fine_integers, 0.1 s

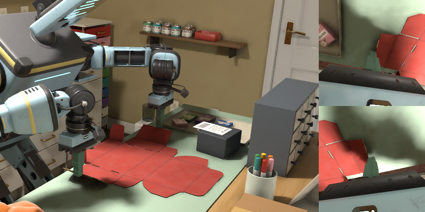R 507 -243 48, 1 -2 -100, 4 -100 2, 0. L 483 229 47, 0 2 -100, 5 -100 -2, 0. Base. Camera 1268 -1124 622, -48 82 -31, 85 52 6
50737,-24350,4836,31198,682,153,0,48347,22877,4694,-31225,-826,70,0,0,0,0

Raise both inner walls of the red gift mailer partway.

50593,-21880,5413,31391,790,141,0,48443,20417,5277,-31421,-742,54,0,11,1,2
